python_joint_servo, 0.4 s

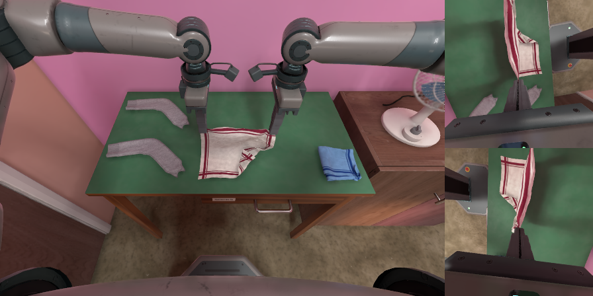R joints 94 38 -96 115 93 -85 -11, 529 -156 244, -4 0 -100, 100 -3 -4, 2. L joints 97 25 -100 109 96 -81 -8, 535 60 244, -4 0 -100, -100 3 4, 2. Torso joints 690. Base. Head 0 54. Camera 129 -1 710, 58 0 -82, 0 -100 0
right.servo_j([1.644, 0.660, -1.681, 2.011, 1.631, -1.492, -0.199])
right.gripper.move(0.002)
left.servo_j([1.698, 0.428, -1.751, 1.906, 1.673, -1.415, -0.143])
left.gripper.move(0.002)
torso.move(0.690)
base.move(0.000, 0.000, 0.000)
head.move(0.001, 0.949)

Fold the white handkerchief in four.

right.servo_j([1.800, 0.695, -1.603, 2.214, 1.824, -1.558, -0.029])
right.gripper.move(0.003)
left.servo_j([1.852, 0.458, -1.665, 2.108, 1.846, -1.468, 0.022])
